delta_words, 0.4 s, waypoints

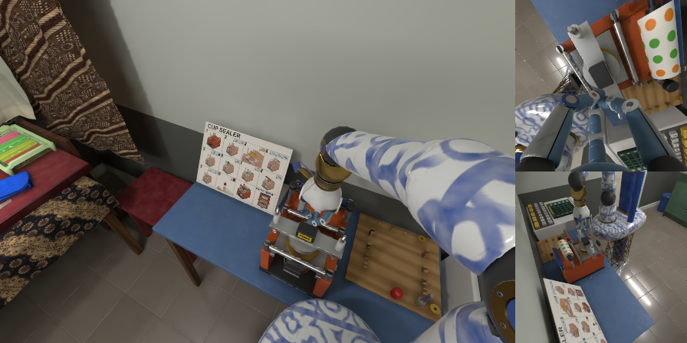R 146 518 331, -3 100 5, 99 2 10, 1, tips 0 -2 145, -9 6 140, -11 -8 146. Base. Camera 1605, 0 72 69, 100 0 0

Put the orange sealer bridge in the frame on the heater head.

R right 0 close 1t500498501i509496504m512506498 B479500500
